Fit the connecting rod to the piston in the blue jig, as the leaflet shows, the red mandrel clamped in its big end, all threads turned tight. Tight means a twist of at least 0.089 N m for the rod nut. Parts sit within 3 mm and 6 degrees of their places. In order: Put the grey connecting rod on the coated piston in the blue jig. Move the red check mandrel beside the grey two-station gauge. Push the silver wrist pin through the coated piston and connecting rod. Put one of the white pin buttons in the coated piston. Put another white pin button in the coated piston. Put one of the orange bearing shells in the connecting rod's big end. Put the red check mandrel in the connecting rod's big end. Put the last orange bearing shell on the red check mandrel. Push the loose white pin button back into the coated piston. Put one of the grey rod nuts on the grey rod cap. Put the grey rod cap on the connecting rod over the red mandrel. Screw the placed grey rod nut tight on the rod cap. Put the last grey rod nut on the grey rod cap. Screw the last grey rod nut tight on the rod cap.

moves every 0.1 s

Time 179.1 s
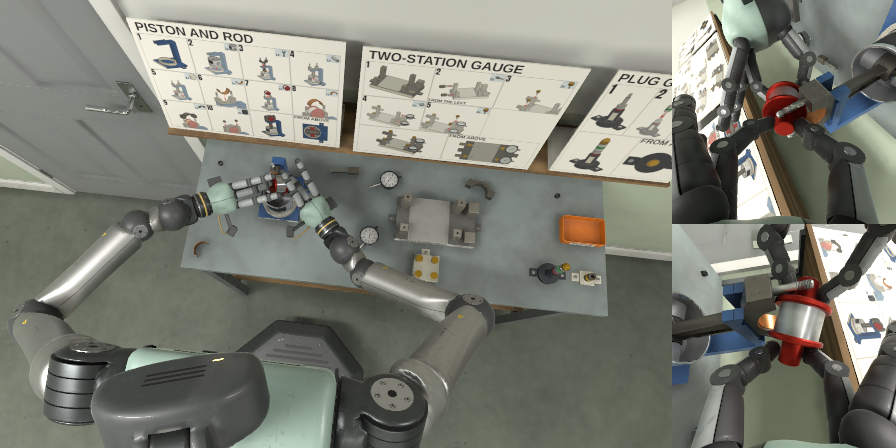C574 R474783354438498579506400502006t500487645i523603629m500510647r477603629e574749263 L460773349587526542458584535018t500519644i523407637m500484645r477407637e346750262

Lt500491497i500506504m500514495r500506504
Lt500491497i500506503m500515494
Rm500499499 Lt500490497i500505503m500517494r500504502
Lt500489496i500505503m500518493r500504502
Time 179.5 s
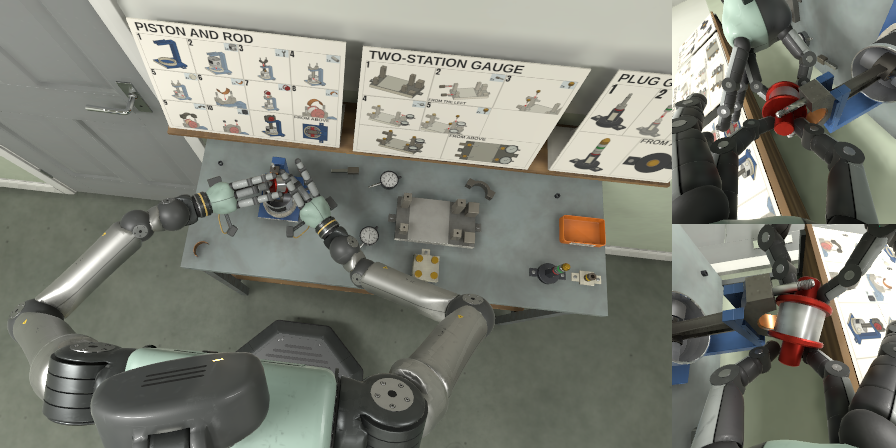C574 R474783354438498579506400502006t500487645i523603629m500510647r477603629e574749263 L460773349587526542458584535017t500518644i523415641m500484645r477412640e346750262

Rt500499500m500501499 Lt500488495i500503502m500519492r500504502
Rt500496500m500505500 Lt500487495i500504502m500520491r500505503
Rt500492500m500510500 Lt500486495i500504502m500521491r500506503
Rt500489500m500514500
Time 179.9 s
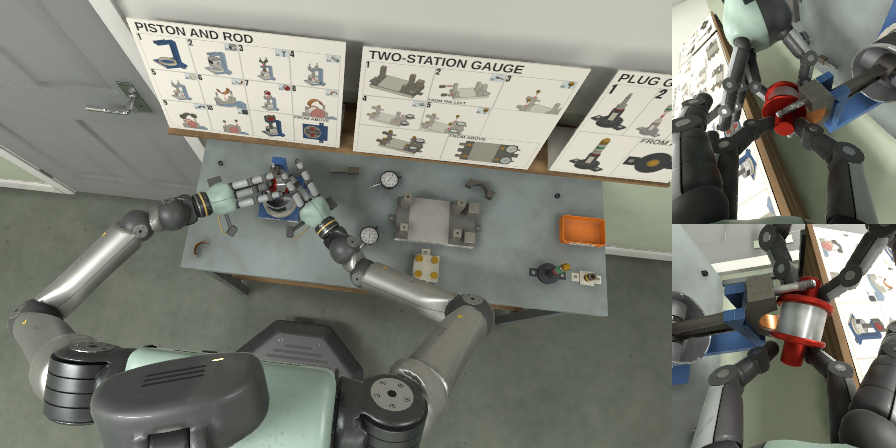C574 R474784354438498579506400502012t500484645i523603629m500513646r477603629e574749263 L460773349587526541458584535016t500518644i523419644m500484645r477418643e346750262

Rt500488500m500519500
Rt500487500m500523500 Li500502501r500502501
Rt500487500m500526500 Lt500484493m500522490r500502501
Rt500489500m500526500 Lt500482492m500526488
